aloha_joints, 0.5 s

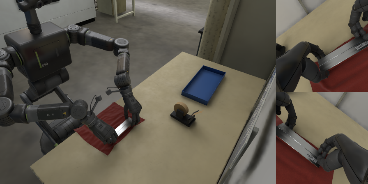R joints 83 28 -83 77 57 -54 51, 653 -81 829, 0 18 -98, 99 14 2, 4, tips 17 40 120, 22 63 124, 6 54 122, -10 40 62, -21 40 56. L joints 87 26 -89 75 59 -52 55, 654 67 827, 0 -17 -99, -99 14 -2, 38, tips 15 -20 124, 24 -73 126, 7 -72 125, -10 -41 57, -22 -41 52. Torso joints 223. Base. Camera 1103 -429 1592, -48 60 -64, 78 63 0
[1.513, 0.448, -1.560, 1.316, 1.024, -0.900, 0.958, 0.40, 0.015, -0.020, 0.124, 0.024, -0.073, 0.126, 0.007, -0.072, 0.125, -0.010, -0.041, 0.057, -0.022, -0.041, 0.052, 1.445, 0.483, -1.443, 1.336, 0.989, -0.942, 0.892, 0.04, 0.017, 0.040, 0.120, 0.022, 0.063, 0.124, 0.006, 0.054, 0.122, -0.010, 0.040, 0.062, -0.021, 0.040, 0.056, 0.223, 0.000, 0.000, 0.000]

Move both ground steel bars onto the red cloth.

[1.511, 0.449, -1.559, 1.316, 1.023, -0.896, 0.956, 0.25, 0.018, -0.055, 0.112, 0.022, -0.053, 0.120, 0.006, -0.055, 0.119, -0.010, -0.043, 0.056, -0.021, -0.041, 0.051, 1.444, 0.482, -1.443, 1.336, 0.989, -0.941, 0.891, 0.04, 0.015, 0.037, 0.124, 0.023, 0.059, 0.125, 0.006, 0.051, 0.126, -0.010, 0.040, 0.066, -0.021, 0.039, 0.060, 0.223, 0.000, 0.000, 0.000]
